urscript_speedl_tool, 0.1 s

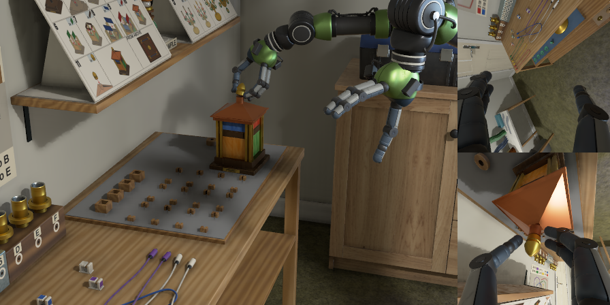R 36 562 1869, -49 82 -29, 71 18 -68, 34, tips 0 -26 146, 12 25 147, -12 25 147. L 229 436 1185, -63 71 -31, 64 71 31, 126, tips 0 75 145, 12 -74 147, -12 -74 147. Base. Camera 790, 0 37 93, 100 0 0

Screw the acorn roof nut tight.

speedl(in_tool([-0.015, 0.001, -0.009, 0.27, 0.67, 1.07]), a=5) # right
rq_move(185) # right
set_thumb([0.000, 0.000, 0.000]) # right
set_index([0.000, 0.000, 0.000]) # right
set_middle([0.000, 0.000, 0.000]) # right
speedl(in_tool([0.000, 0.000, 0.000, 0.00, 0.00, 0.00]), a=5) # left
rq_move(0) # left
set_thumb([0.000, 0.000, 0.000]) # left
set_index([0.000, 0.000, 0.000]) # left
set_middle([0.000, 0.000, 0.000]) # left
set_base([0.000, 0.000, 0.00])
